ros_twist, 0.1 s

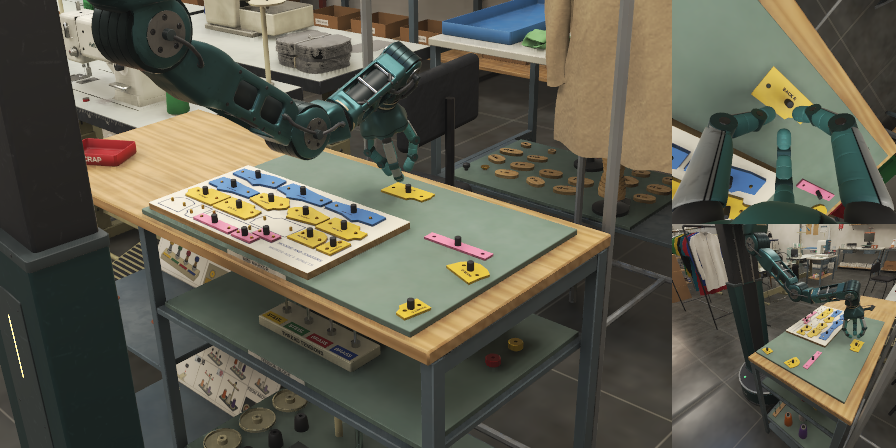R 648 114 71, 28 -4 -96, 29 -95 13, 25, tips 0 -21 152, 18 10 152, -18 10 152. Base. Camera -480 -1097 725, 56 71 -42, 77 -64 -5

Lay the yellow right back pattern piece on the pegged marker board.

twist: {linear: {x: 0.054, y: -0.007, z: -0.011}, angular: {x: -0.01, y: -0.05, z: 0.29}}
gripper: {position: 0.025}
thumb: {thumb_x: 0.000, thumb_y: 0.000, thumb_z: 0.000}
index: {index_x: 0.000, index_y: 0.000, index_z: 0.000}
middle: {middle_x: 0.000, middle_y: 0.000, middle_z: 0.000}
cmd_vel: {linear: {x: 0.000, y: 0.000}, angular: {z: 0.00}}
